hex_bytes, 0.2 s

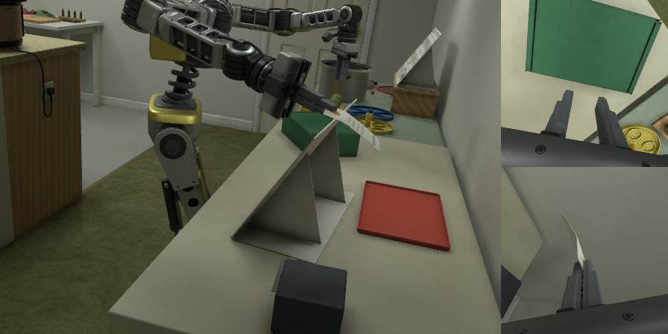R 155 204 853, 77 23 -59, 24 -97 -5, 0. L 341 300 1737, 0 100 0, -27 0 96, 30. Base. Camera 542, 4 36 93, 100 -10 0

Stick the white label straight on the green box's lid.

9F49B5792800800800FFF8017FD823800800800BA2800800800
